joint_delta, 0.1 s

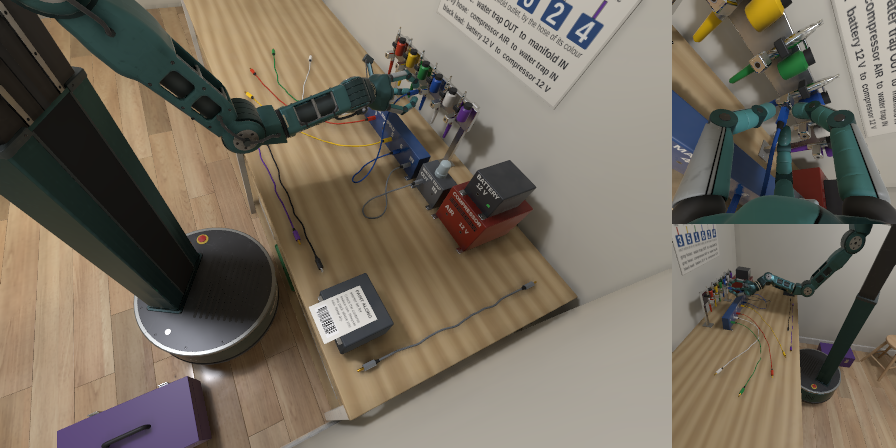R joints -29 25 77 43 -54 24, 629 375 932, 86 48 -17, 49 -72 49, 24, tips 0 -20 152, 17 10 152, -18 10 152. Torso joints 644. Base. Camera 441 -419 1432, 3 55 -84, 99 9 9

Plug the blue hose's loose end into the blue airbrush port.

R500500500499499501497t500502500i498499500m502499500 B500500500
